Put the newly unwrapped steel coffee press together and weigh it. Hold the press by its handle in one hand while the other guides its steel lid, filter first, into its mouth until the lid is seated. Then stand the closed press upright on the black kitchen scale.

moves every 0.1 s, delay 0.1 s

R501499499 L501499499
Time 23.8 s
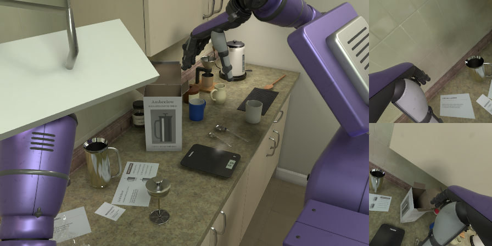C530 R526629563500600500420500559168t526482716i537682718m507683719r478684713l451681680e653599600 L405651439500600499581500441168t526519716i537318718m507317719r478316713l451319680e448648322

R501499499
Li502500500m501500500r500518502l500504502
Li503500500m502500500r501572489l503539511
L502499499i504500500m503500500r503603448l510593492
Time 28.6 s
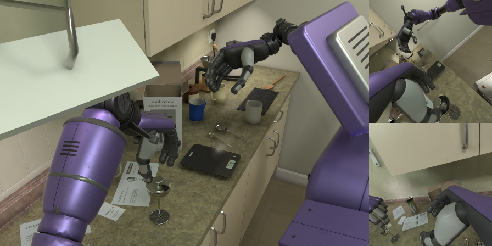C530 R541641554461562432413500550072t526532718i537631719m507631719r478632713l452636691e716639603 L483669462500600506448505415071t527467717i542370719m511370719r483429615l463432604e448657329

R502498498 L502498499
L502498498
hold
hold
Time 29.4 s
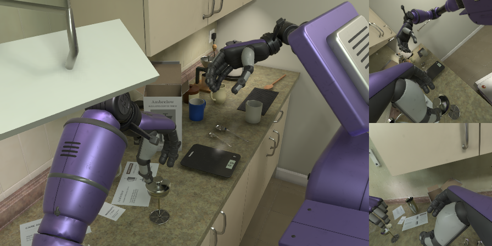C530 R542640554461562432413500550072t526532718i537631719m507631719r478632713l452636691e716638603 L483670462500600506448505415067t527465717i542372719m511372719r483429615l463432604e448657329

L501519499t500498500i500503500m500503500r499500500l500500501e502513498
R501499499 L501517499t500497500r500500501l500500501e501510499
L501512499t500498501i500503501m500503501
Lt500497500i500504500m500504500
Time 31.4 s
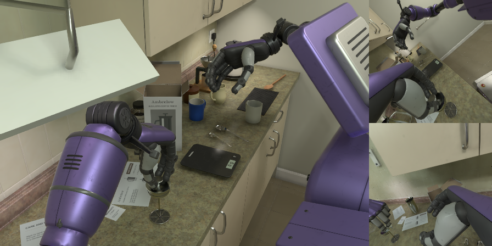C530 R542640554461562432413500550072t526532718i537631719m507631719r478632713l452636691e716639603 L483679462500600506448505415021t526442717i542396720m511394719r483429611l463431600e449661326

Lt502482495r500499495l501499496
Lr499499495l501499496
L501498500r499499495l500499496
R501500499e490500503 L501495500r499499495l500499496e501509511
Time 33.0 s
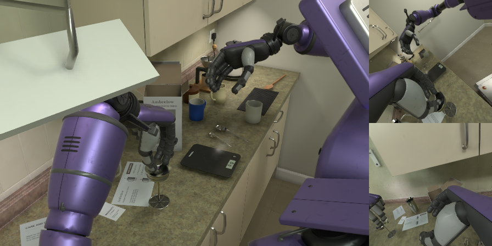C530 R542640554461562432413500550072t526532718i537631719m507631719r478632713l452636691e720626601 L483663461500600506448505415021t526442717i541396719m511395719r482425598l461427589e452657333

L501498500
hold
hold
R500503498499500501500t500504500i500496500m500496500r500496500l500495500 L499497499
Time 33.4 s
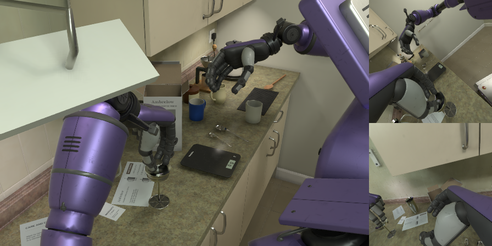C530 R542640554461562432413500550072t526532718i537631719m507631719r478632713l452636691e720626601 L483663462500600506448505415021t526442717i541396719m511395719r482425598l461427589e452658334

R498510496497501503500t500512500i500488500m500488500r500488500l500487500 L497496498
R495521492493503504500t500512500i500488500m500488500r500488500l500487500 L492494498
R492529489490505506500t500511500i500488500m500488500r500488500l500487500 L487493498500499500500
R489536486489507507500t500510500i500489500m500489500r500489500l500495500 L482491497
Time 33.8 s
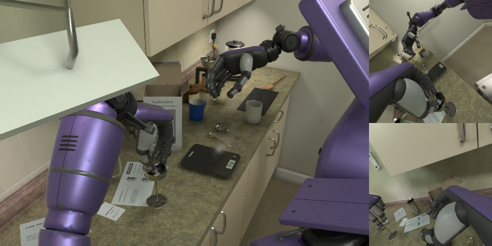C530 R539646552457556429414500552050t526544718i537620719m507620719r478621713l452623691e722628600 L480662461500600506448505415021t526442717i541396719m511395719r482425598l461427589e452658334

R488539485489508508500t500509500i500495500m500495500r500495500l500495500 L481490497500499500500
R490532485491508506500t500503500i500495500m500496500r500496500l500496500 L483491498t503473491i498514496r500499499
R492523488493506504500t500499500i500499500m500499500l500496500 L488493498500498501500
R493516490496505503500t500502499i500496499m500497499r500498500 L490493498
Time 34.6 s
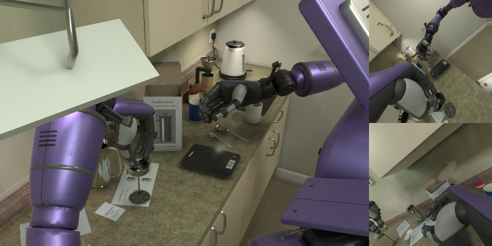C530 R529666543438533428424499565030t527554718i537609719m507611719r478612713l452615691e720640600 L467657460500600506450505413021t526442717i542396719m511394719r482425598l461427589e451654333

R489515488497506502500t500499500e477536501 L489493498t503474491i497514495m499512495
R488515488496506503500m500501500e476538499 L489493498500499501500
R488515488496506503500e476540497 L489493498
R486516486497507504500e473547494 L487492498500499501500t503473491
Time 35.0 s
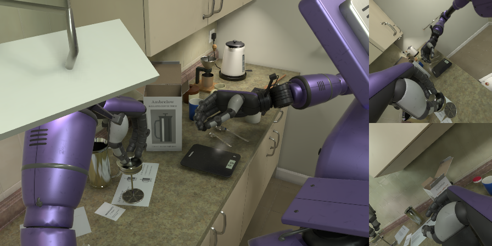C530 R523672538431527433430500571031t526554717i537611719m507611719r478612713l452615691e715653599 L462654459500600507451506413021t526442717i541396719m510394719r482425598l461427589e451653332

R482517484497509504500e468556490 L484491497500498501500
R479517483497510503500e464563484 L482491497
R476517482497510502500e459564480 L482490497500499500500
R473515481498511502500e452562477 L481489497500499500500
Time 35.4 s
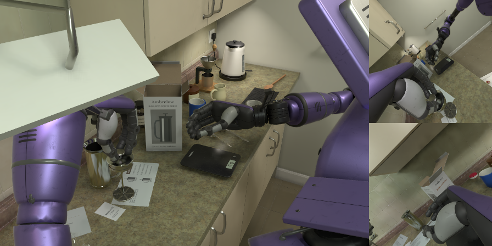C530 R514679533422522442440499580031t526553717i537611719m507611719r478611713l452615691e706674594 L454651459500600506453505412021t526442717i541396719m510394719r482425598l461427589e450650333

R471513480499513501500e446561473 L480489497500498501500
R470510479500513500500e441556470 L479489497
R469507479500513499500e437548468 L479488497500498501500
R468506480500513498500e431533473 L478488497
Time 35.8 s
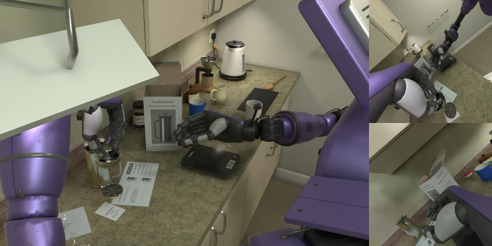C530 R501684527412520457456499590031t526553717i537611719m507611719r478611713l452615691e687699583 L445647458500600506454506411021t526442717i541396719m510394719r482425598l461427589e450647334

R464503479501514497500e419513482 L476486496500498501500
R462502477501515495500e408496489 L474487496500498501500
R462499478501514495500e408487487 L474486496501498502500
R465498480502513494500e419491478 L477487496500498502500
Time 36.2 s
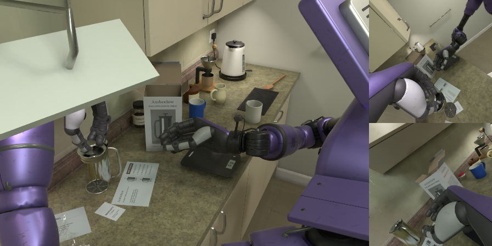C530 R486685521405523478478500598031t526553717i537611719m507611719r478611713l452615691e656708574 L434642457500600506456506410021t526442717i541396719m510394719r482425598l461427589e449642336

R466497481502512493500e424491472 L478486496500498501500
R464497480500513492500e418475475 L477485497500498501500
R460497479500514492500e413459476 L475487497500498502500
R457496478500515491500e415453470 L475487497500498502500
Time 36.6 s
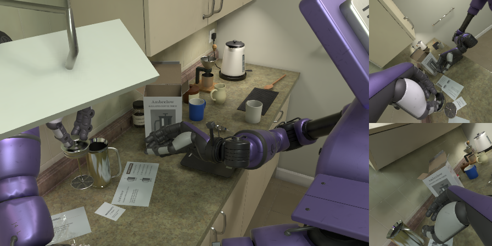C530 R471685515405530499499501600031t526553717i537611719m507611719r478611713l452615691e622703562 L423637455500600506458506409021t526442717i541396719m510394719r482425598l461427589e448637338

R460495479500514491500e425456463 L479487496
R466494482500512492500e442469459 L484488497
R473496486499510493500e458481462 L488491498500498502500
R481498490499506494500e473486474 L493494499
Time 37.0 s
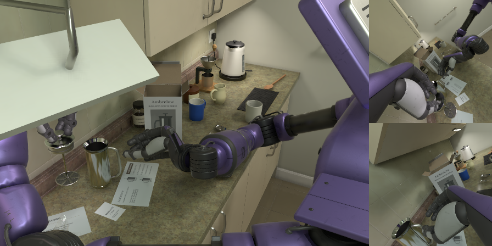C530 R454684508410539520521500598031t526553717i537611719m507611719r478611713l452615691e590687546 L414632454500600506460506409021t526442717i541396719m510394719r482425598l461427589e448631342

R489498494499503496500e484488487 L497495499
R496498497e495493498
hold
hold
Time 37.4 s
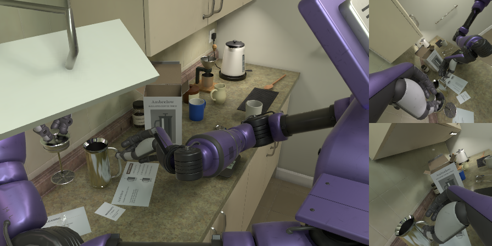C530 R450684507413543524527501596031t526553717i537611719m507611719r478611713l452615691e580682537 L412631454499600506461505408021t526442717i541396719m510394719r482425598l461427589e448630342

hold
R497502501501499500500 L501499499
R492504503501498500500
R487507505
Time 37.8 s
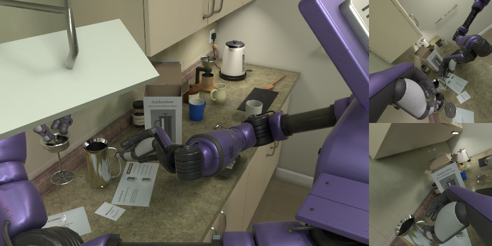C530 R449685507413543523526500597031t526553717i537611719m507611719r478611713l452615691e581681538 L412631454499600506461505408021t526442717i541396719m510394719r482425598l461427589e448630342

R485508506500499500500
R486507504e498496500
R491505502e496491503
R496501501
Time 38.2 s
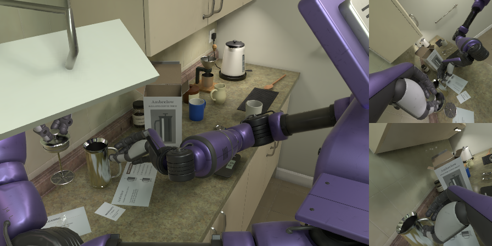C530 R442689510413543522525500597031t526553717i537611719m507611719r478611713l452615691e580681538 L412631454499600506461505408021t526442717i541396719m510394719r482425598l461427589e448630342

hold
hold
hold
hold
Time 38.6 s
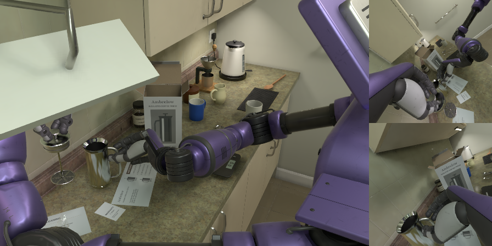C530 R442689510413543522524500597032t526553717i537611719m507611719r478611713l452615691e580679539 L412631454499600506461505408021t526442717i541396719m510394719r482425598l461427589e448630342

Rt500504500i500495500m500495500r500495500l500495500
hold
R501499499t500505500i500495500m500495500r500495500l500495500
Rt500505500i500495500m500495500r500495500l500495500
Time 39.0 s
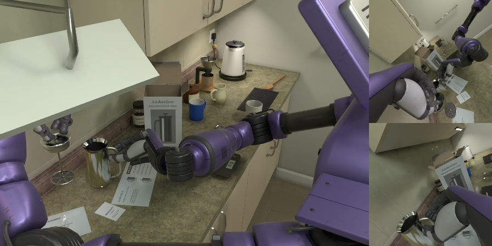C530 R441689510413543522524500597026t526555718i537607720m507607719r478608713l452611691e580679539 L412631454499600506461505408021t526442717i541396719m510394719r482425598l461427589e448630342

Ri500495500m500495500r500495500l500495500
Rt501505500i500494500m500495500r500495500l500495500
Rt501505500i500494500m500500499r500495500l500495500
Rt500505500i500494500m500501500r500495500l500495500 Lt502474492i497515495
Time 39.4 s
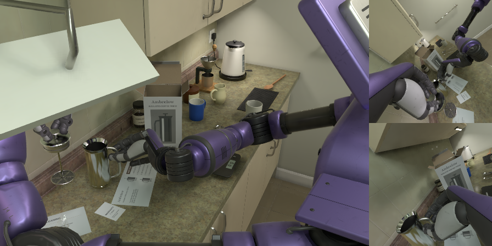C530 R442689510413543522524500597014t526560718i537600720m507602719r478601713l452605691e580679539 L412631454499600506461505408021t526442717i541396719m510394719r482425598l461427589e448630342

Rt500505500i500494500r500495500l500495500
Rt500505500i500494500r500495500l500495500
Rt500505500r500495500l500495500
Rt500505500i500499499
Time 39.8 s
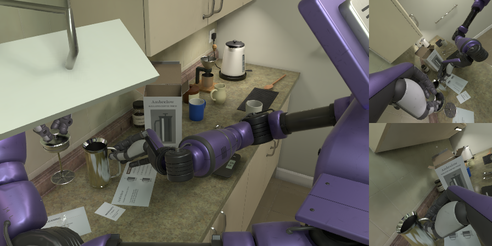C530 R442689510413543522524500597006t526566718i537594720m507603719r478595713l452598691e580679539 L412631454499600506461505408021t526442717i541396719m510394719r482425598l461427589e448630342

Rt501506498i500495498m500498499r500499499
Rt502516494i499490496m500495498r500497499
Rt503526490i499484494m500493497r501496498
Rt503528490i499483494m500494498
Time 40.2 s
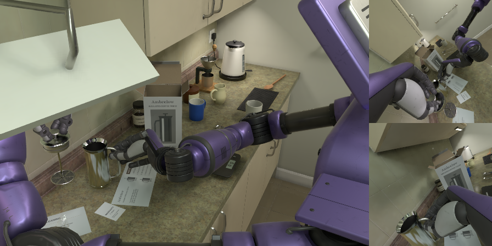C530 R441690510413544522524500597001t526569717i537592719m507600718r478594713l452596691e580679538 L412631454499600506461505408021t526442717i541396719m510394719r482425598l461427589e448630342

R501497499r501495498l500499500
R501492499501499501500t503526490i498484494r500496498 L501498499
R500487498502499502500 L500497500
R495481497504496503500 L499496500
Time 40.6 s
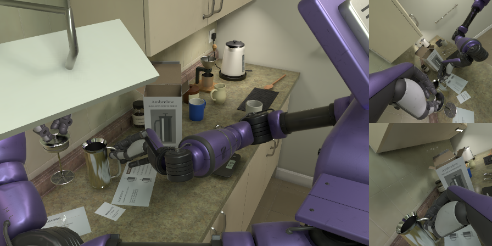C530 R441688510413543522524498597000t526569717i537592720m507599718r478593712l452595691e580679539 L411631454499600506461505408021t526442717i541396719m510394719r482425598l461427589e448630342

R487478494504493503500e502499503 L498495499501499500500
R480484494502489502500e506506504 L496495498
R475492492500486502500e508506508 L495495498500498500500
R473497493500485503500e508501513 L494494500500498500500
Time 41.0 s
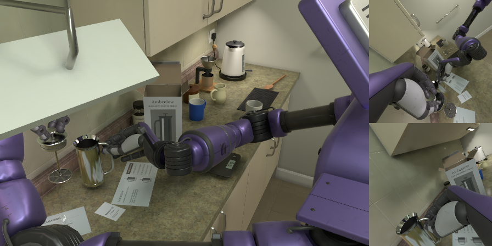C530 R434682507410542513512494599000t526570717i537592720m507599718r478593712l452595691e580678540 L409630454499600507462506408021t526442717i541396719m510394719r482425598l461427589e448629343

R473497493500485503500e508497515 L493493500500498500500
R475497490499484503500e507496514 L491492499500497501500
R477497487499484502500e506496512 L489492498500497501500
R479497484499484502500e505496510 L488491498500497501500
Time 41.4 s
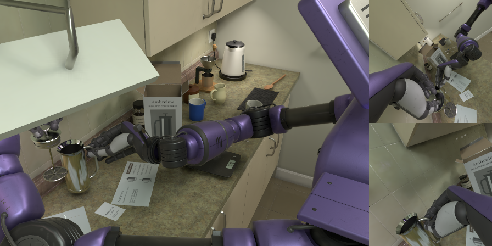C530 R421682502409541493490494599000t526570717i537592720m507599718r478593712l452595691e582676545 L405628454499600506465505406021t526442717i541396719m510394719r482425598l461427589e448626344

R480498483499485502500e503496508 L488491499501497501500
R482498479499485502500e501496506 L489492498501497501500
R484499475499485502500e500496503 L489493495500497501500
R486499472499485501500e499496501 L491493494500497501500
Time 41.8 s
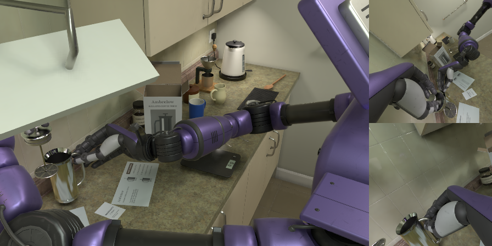C530 R411683492413541473468494595000t526570717i537592720m507599718r478593712l452595691e583673548 L399625454499600506469506405021t526442717i541396719m510394719r482425598l461427589e448623346

R488498471499485501500e497496499 L493494494
R489498469499485501500e496496497 L495497495500498501500
R489499468499485502500e494495495 L495497495
R490499469498487501500e493494493 L496497495
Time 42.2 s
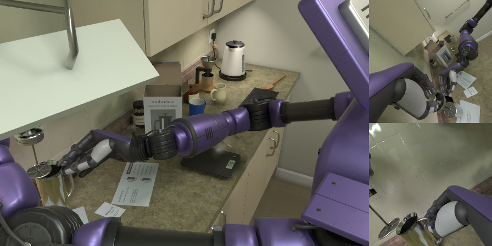C530 R405684478421541454447494585000t526570717i537592720m507599718r478593712l452595691e581670549 L395624452499600506472506404021t526442717i541396719m510394719r482425598l461427589e448621345

R492499473498489501500e492494492 L498498496
R495497481499492501500i499483493m501496498r501498499e493495492 L500498497
R498497489499495501500e494498493 L501498498500499501500
Re497501495
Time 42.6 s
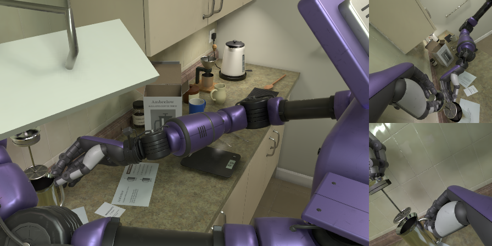C530 R401685467429540442435494576000t526570717i537592720m507599718r478593712l452595691e579666547 L393624450498600506473506404021t526442717i541396719m510394719r482425598l461427589e448620345

R503498499
hold
hold
R501497499
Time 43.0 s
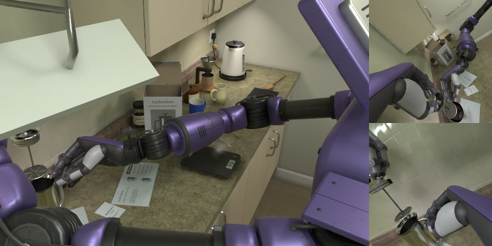C530 R401685467429540442434494575000t526570717i538592720m508599718r478594712l452595691e579666547 L393624450498600506473505404021t526442717i541396719m510394719r482425598l461427589e448620345

hold
L503497499
R502497499
R502497499498500501500 L503497499
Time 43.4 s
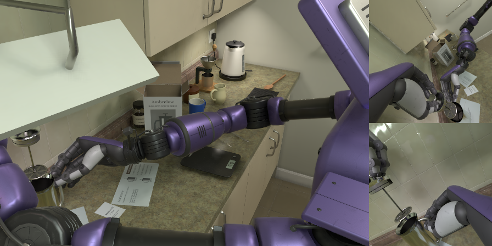C530 R401685466429540441434494575000t526570717i538592720m508599718r478594712l452595691e579666547 L393624450498600506473505404021t526442717i541396719m510394719r482425598l461427589e448620345

hold
Lt504474492
R501497499
R501499499
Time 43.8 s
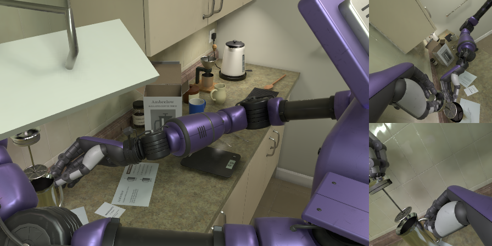C530 R401685466429539441434494575000t526570717i538592720m508599718r478594712l452595691e579667547 L393623450498600506473505404021t526442717i541396719m510394719r482425598l461427589e448620344

R502502500
R502505501498500500500t505525491i498483493m500495498r500498500
R501507501
R501507500497500500500e498504495
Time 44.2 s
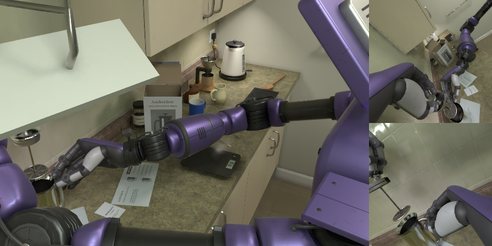C530 R401687467430539441434495575000t526570717i538592720m507599718r478594712l452595691e579668547 L393623450498600506473505404021t526442717i541396719m510395719r482425598l461427589e448620344

R502506500e497503495
R502502500e498503495
Re497502494
hold
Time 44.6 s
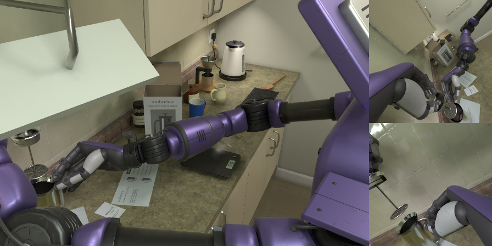C530 R401690467430538440434496575000t526570717i538592720m507599718r478594712l452595691e579669546 L393623450498600506473505404021t526442717i541396719m510395719r482425598l461427589e448620345

hold
L502500499
L503503499
L503509498
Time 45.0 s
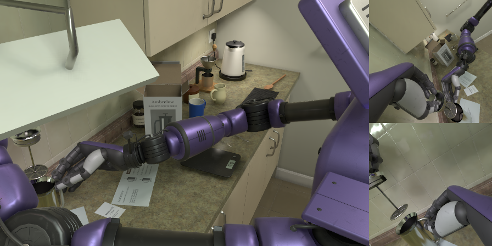C530 R401690467430538440434497575000t526570717i538592720m507599718r478594712l452595691e579669546 L394624450498600506473505404021t526442717i541396719m510395719r482425598l461427589e448620344

L504517498500500499500
L504522498
Ri497482493m500494497r501497499 L504522499
L503520498
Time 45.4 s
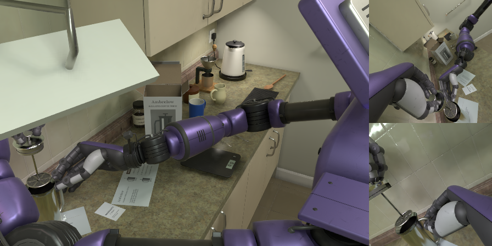C530 R401690467430538440434497575000t527570717i538592720m507599718r478593712l452595691e579669546 L395632450498600506473505404021t526442717i541396719m510395719r482425598l461427589e448626342

L502519498
L501520499
L501526500
L501531500e501515505
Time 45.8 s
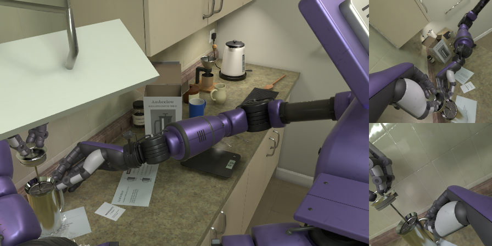C530 R401690467430538440434496575000t526570717i536592720m507599718r478593712l452595691e579669546 L395640449498600506473505404021t526442717i541396719m510395719r482425598l461427589e448632338

L501535499e501516503
L500534498
L501533499
L501531499
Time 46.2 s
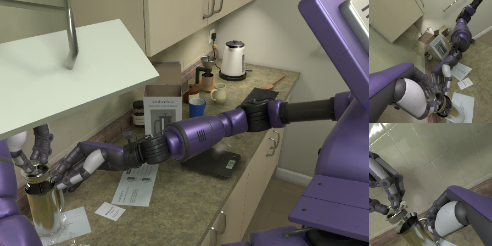C530 R401690467430538440434497575000t526570717i536592720m507599718r478593712l452595691e579669546 L395657450498600506473505404021t526442717i541396719m510395719r482425598l461427589e449640334

L501526500
L501520499
L501516499
L501514499
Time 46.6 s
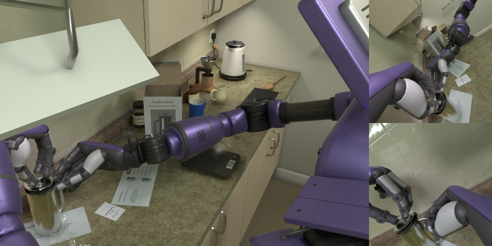C530 R401690467430538440434497575000t526570717i536592720m507599718r478593712l452595691e579669546 L394668450499600506473505404021t526442717i541396719m510395719r482425598l461427589e450647331

L501514499
L501513499
L501516500
L501519501t503473491i498514495
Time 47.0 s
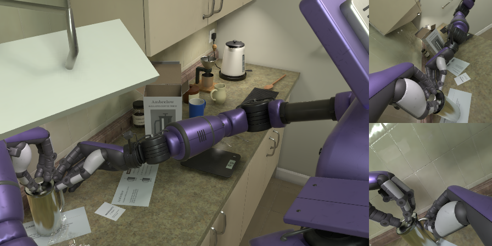C530 R401690467430539440434496575000t526570717i536592720m507599718r478593712l452595691e579669546 L394672449498600506473505404020t526442717i541396719m510395719r482425598l461427589e450650330

L501519501
hold
hold
L502510500t502486496i499506498m500506498
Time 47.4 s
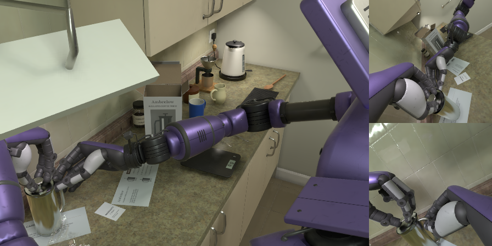C530 R401690466430539441434496575000t526570717i536592720m507599718r479593712l452595691e579669546 L394672449498600506473505404020t525442717i542397719m510395718r482425598l461427589e450650330

Rr500499500 L501503500t500499500i500500501m500500501l500500501
L501503500t500502500i500499500m500499500l500500501
L502501499t500503500i500498500m500497500l501500500
L502496498t500504500i500497499m500496499l501500500
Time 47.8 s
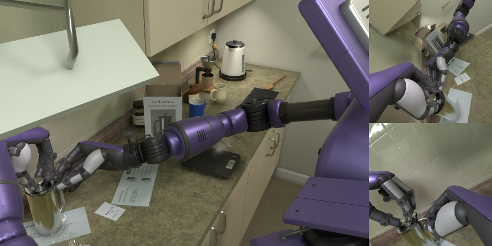C530 R401690467430539440434496575000t526570717i536592720m507599718r478593712l452595691e579669546 L394672450498600506473505404024t525444717i542395719m510393719r482425598l460427589e450650331

L501489498t500508500i500490500m500491500r500501503l501501503e497491514
L501475498t500512501i500485500m500487500r501506506l502505505e495483519
L500462496t501509501i499488501m501488501r500502508l501502505e495478521
R501498499 L497457487500501501500i499495501m501495501r500501505l501502509
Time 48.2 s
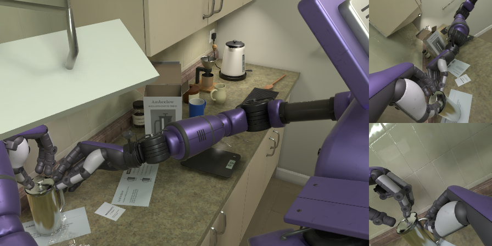C530 R401690467430539440434497575000t526570717i536592720m507599718r478593712l452595691e579669547 L394665449499600506473506404046t525453717i542382719m510382719r483429602l462430593e450647331

R501496499 L492460477500502501500r499498508l501501507
R501487499499500501500 L489469472i500501500m500502500l501500505
R502478499499500502500 L490478472500501499500r500499505l501500503
R506470500498500503500 L494487479r500500503l501500503
